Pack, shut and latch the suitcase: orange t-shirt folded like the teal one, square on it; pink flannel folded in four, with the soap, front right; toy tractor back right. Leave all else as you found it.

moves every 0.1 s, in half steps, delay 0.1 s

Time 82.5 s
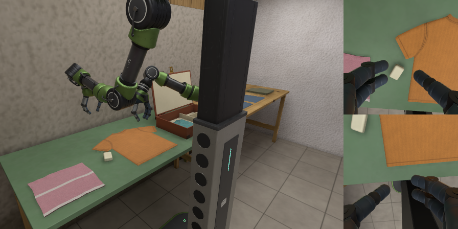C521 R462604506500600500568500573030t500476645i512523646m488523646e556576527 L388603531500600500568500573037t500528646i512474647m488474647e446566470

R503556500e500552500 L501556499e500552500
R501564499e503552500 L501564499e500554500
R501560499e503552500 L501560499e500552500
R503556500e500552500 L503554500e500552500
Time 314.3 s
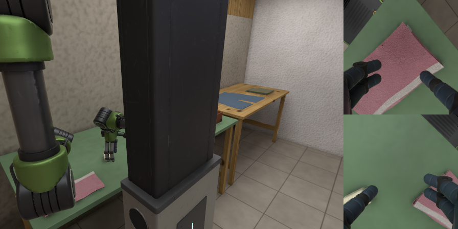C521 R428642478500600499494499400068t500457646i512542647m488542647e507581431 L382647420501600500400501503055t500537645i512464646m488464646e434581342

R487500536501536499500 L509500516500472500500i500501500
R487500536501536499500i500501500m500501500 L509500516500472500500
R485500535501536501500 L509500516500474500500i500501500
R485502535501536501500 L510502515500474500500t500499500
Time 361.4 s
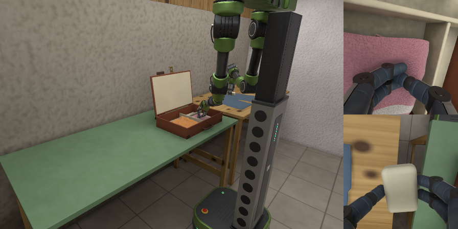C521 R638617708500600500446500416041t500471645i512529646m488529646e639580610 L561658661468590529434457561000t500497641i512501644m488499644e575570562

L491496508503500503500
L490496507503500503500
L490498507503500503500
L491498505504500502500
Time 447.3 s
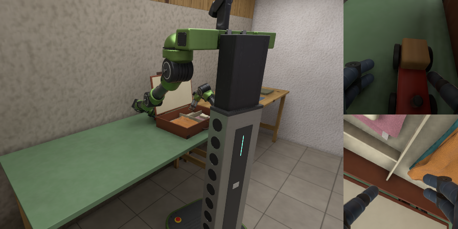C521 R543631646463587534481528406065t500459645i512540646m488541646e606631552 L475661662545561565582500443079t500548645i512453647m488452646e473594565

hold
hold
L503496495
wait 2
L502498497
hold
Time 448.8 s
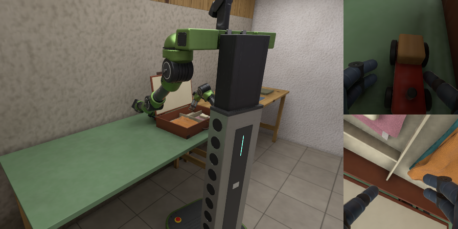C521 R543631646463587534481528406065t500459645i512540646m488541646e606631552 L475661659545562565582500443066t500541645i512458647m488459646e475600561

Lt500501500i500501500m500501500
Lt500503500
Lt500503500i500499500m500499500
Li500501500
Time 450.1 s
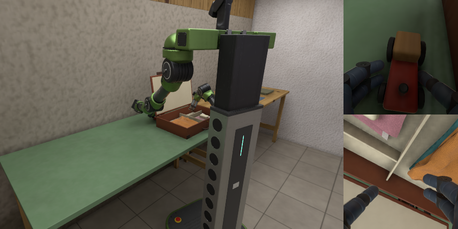C521 R543631646463587534481528406065t500459645i512540646m488541646e606631552 L475661659545562565582500443039t500527644i512472646m488471646e475600560

Lt500494499i500505499m500506499
Lt500492499i500508499m500509499
hold
Lt500489497i500510498m500510498
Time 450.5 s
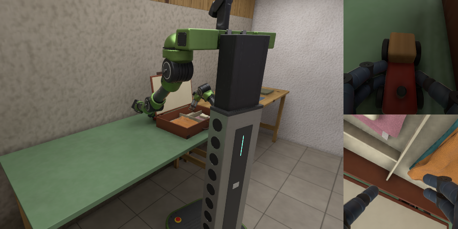C521 R543631646463587534481528406065t500459645i512540646m488541646e606631552 L475661659544562565582500443036t500526645i512473646m488473646e475600560

Lt500485495i500511497m500511497
Li500512497m500511497
Lt500484495i500513497m500513497
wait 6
L498492499
L496488500500498500500
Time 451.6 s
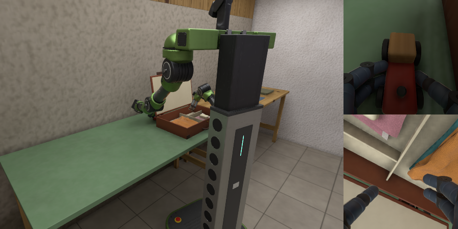C521 R543631646463587534481528406065t500459645i512540646m488541646e606631552 L475661659544562565582500443035t500526644i512474646m488474646e475600560

L490482501500494500500
L484478499501492498500
L474480493501488498500
L464484486501486498500
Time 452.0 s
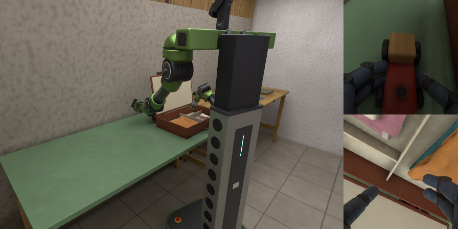C521 R543631646463587534481528406065t500459645i512540646m488541646e606631552 L472658659543562566584500446035t500526644i512474646m488474646e475602558

L457488478500484500500
L454490471502484501500
L459492464502484501500
L464494460500484500500
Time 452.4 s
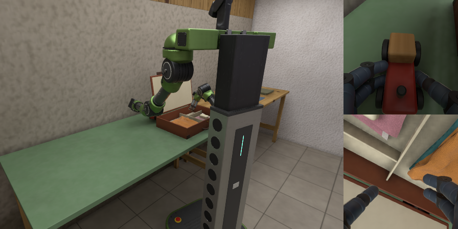C521 R543631646463587534481528406065t500459645i512540646m488541646e606631552 L465657656536562570589500454035t500526644i512474646m488474646e474607551

L467492458500482500500
L470494457500482500500
L470494457500484500500
L472494458501484498500
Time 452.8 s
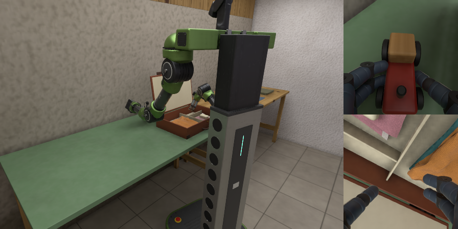C521 R543631646463587534481528406065t500459645i512540646m488541646e606631552 L459656649528562573593500464035t500526644i512474646m488474646e476614543

L473496457501484498500
L476498456502484501500
L477498454502484501500
L480498454500484500500
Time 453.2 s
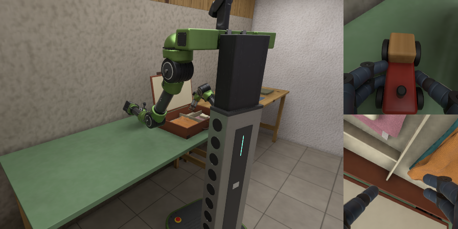C521 R543631646463587534481528406065t500459645i512540646m488541646e606631552 L453655641521562576596500473035t500526644i512474646m488474646e479619535

L484498450500484500500
L487498449500484500500
L491498447500482500500
L494498446500482500500
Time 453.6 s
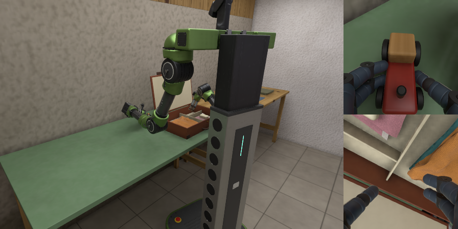C521 R543631646463587534481528406065t500459645i512540646m488541646e606631552 L450655633514562577598500482035t500526644i512474646m488474646e483623527

L497498446500482500500
L497498446502484501500
L498498447502484501500
L499498450500486500500
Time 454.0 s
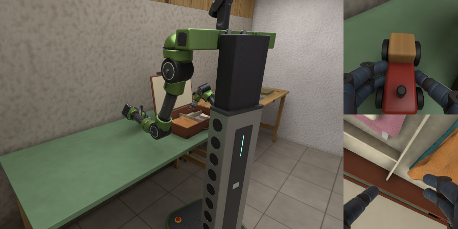C521 R543631646463587534481528406065t500459645i512540646m488541646e606631552 L449655624505562579600500493035t500526644i512474646m488474646e489627518

L500498448500486500500
L500500448500488500500t500485496
L504500446500488500500
L505500447500486500500
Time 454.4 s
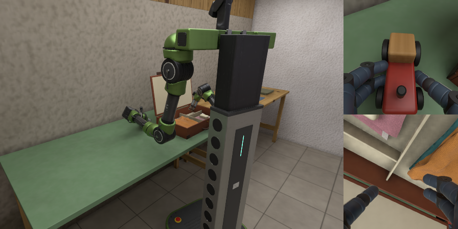C521 R543631646463587534481528406065t500459645i512540646m488541646e606631552 L449655615499562579600500501035t500526644i512474646m488474646e495630511

L505500447500486500500
L507500448500486500500
L510500447502486501500
L512500448502488501500
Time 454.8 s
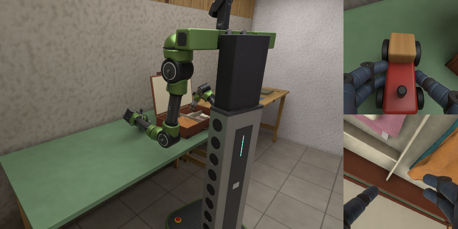C521 R543631646463587534481528406065t500459645i512540646m488541646e606631552 L449656606492562578600500510035t500526645i512474646m488474646e502631504

L513502449500488500500
L515500450500488500500
L518502450500486500500
L521500449500486500500
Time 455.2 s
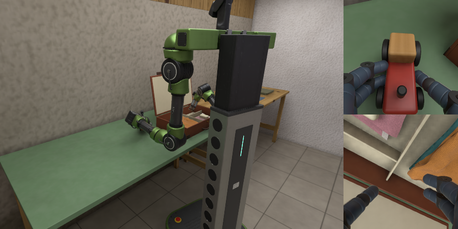C521 R543631646463587534481528406065t500459645i512540646m488541646e606631552 L452656597487562578599500517035t500526645i512474646m488474646e510631497

L521500449500488500500
L523500448500488500500
L525502450500488500500
L527504451500488500500
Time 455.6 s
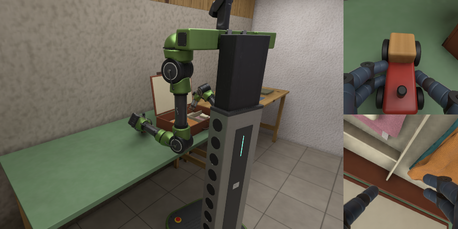C521 R543631646463587534481528406065t500459645i512540646m488541646e606631552 L455656588480562576597500525035t500526645i512474646m488474646e520630490

L526504455502488501500
L524506458502488501500
L521510466500490500500
L520516472500492500500
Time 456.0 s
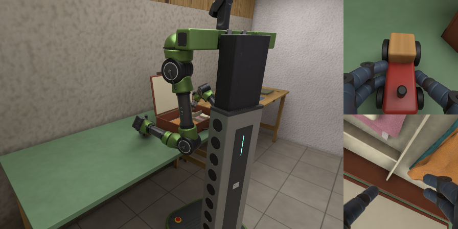C521 R543631646463587534481528406065t500459645i512540646m488541646e606631552 L459657581475561575595500532035t500526645i512474646m488474646e529628485

L515516481
L510514488
L503508495
L502504497
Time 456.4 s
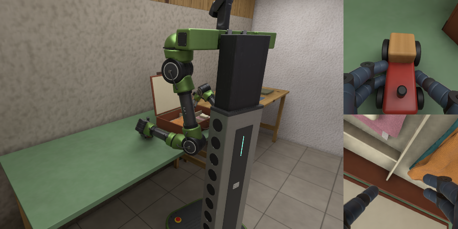C521 R543631646463587534481528406065t500459645i512540646m488541646e606631552 L461660578473562574594500534035t500526645i512474646m488474646e532627483

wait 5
L500500500
hold
hold
hold
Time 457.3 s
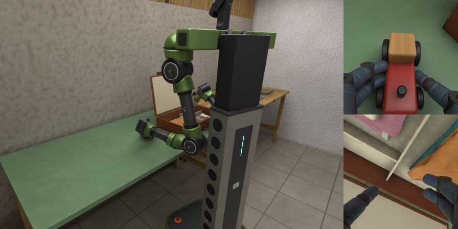C521 R543631646463587534481528406065t500459645i512540646m488541646e606631552 L461661578473562574594500534035t500526645i512474646m488474646e532627483

Lt500489497i500510497m500510497
Lt500496499i500504499m500503499
L501500498t500501500i500499500m500499500
Lt500502500i500498500m500498500
Lt500503500i500496500m500497500
Lt500503500m500497500
Li500497500
hold
Lt500504500i500495500m500496500
Lt500513500i500486500m500488500
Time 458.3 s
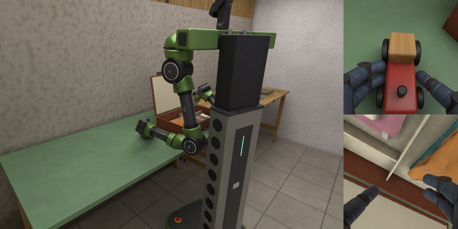C521 R543631646463587534481528406065t500459645i512540646m488541646e606631552 L461661578473562574594500534044t500531645i512469646m488470646e532627483

Lt500514501i500486501m500486501
hold
Lm500494500
Lt500502500
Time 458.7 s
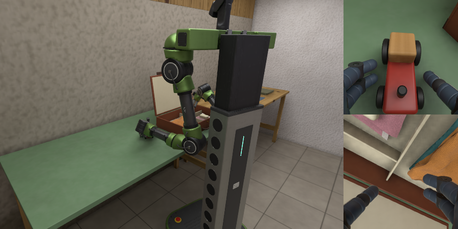C521 R543631646463587534481528406065t500459645i512540646m488541646e606631552 L461661578473562574594500534071t500544646i512456647m488457647e532627483

hold
Lt500501500
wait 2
R501496498 L501496498
R501486498e500486500 L501486498e501486498
R501470498e500470500 L501472498e501470498
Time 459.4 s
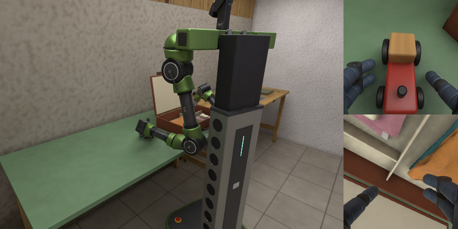C521 R543630646463587534481528406065t500459645i512540646m488541646e606631552 L461660578473562574594500534074t500546646i512455647m488455647e532627483

R501454498e500456500 L500454500e500454500
R501440498e498450503 L501442498e500450500
R501434498e496448507 L501434498e500448500
R501438498e497448505 L501440498e501448498
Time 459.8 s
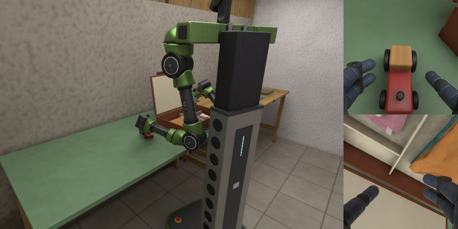C521 R543621646463587534481528406065t500459645i512540646m488541646e606623553 L461651578473562574594500534074t500546646i512455647m488455647e532619483

R501446498e499448502 L500444500e500448500
R501450498e501448498 L500448500e500448500
R501446498e500448500 L501446498e500448500
R501448498e500448500 L501448498e501448498
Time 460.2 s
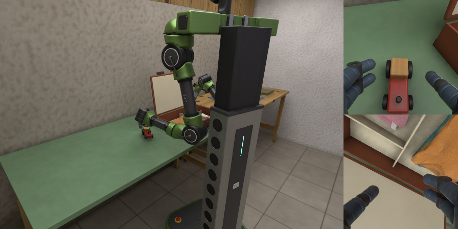C521 R543611646463587534481528406065t500459645i512540646m488541646e606614553 L461642578473562574594500534074t500546646i512455647m488455647e532610483

R501448498e500448500 L501448498e501448498
R501450498e501448498 L501448498e501448498
R501448498e500448500 L501448498e501448498
R501452498e502448497 L501454498e501448498
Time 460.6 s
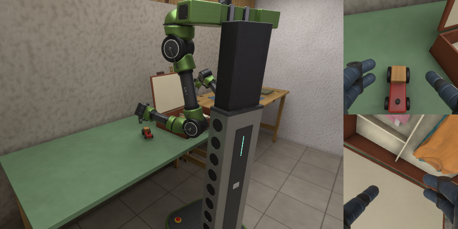C521 R543602646463587534481528406065t500459645i512540646m488541646e606605553 L461633578473562574594500534074t500546646i512455647m488455647e532601483

R501464498e504452493 L501466498e501452498
hold
hold
hold
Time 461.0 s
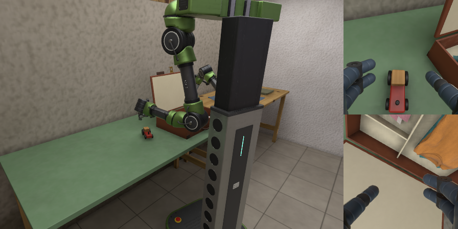C521 R543598646463587534481528406065t500459645i512540646m488541646e606598552 L461629578473562574594500534074t500546646i512455647m488455647e532595483

hold
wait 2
R497500493 L497498498500498500500
R490502486499498497500 L490498496
R478506474499496494500 L480498494500496500500
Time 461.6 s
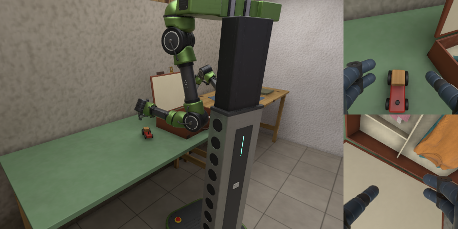C521 R543598645463587534481528406065t500459645i512540646m488541646e606599552 L461629577472562574594500535074t500546646i512455647m488455647e532595483

R466508464497494493500m500499500 L469498492500494500500
R455512455495492492500 L459498490502492501500
R448516448495490490500 L453496489502490501500
R443518445495488490500 L451498488502488501500
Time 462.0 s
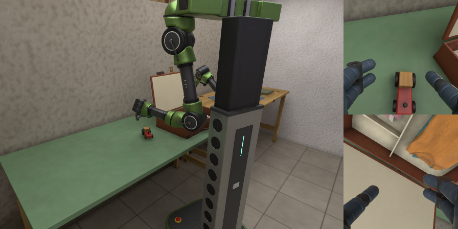C521 R536601638466589530486527405064t500459645i512540646m488540646e607599553 L454629576469561573592500539074t500546646i512455647m488455647e530596486

R441520444495488490500i500499500 L453498489500488500500
R442520446495488490500 L454498487499490502500
R442522446493488489500 L455496485499490502500
R442522449493490489500 L457498485499490502500
